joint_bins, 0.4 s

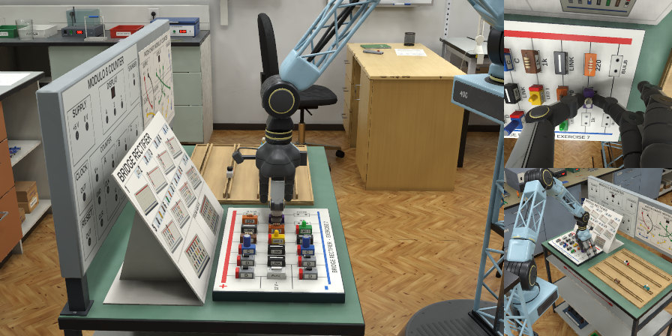R joints -27 52 -22 96 29 37 95, 755 131 53, 2 -1 -100, -27 -96 1, 10, tips 0 -17 174, 30 95 176, 0 16 177, -30 102 173. Torso joints 620. Camera 1096 1321 630, -22 -91 -35, -97 23 -1

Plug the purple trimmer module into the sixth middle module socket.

129 132 129 126 129 126 127 0 128 128 128 128 128 128 128 127 127 128 126 129 127
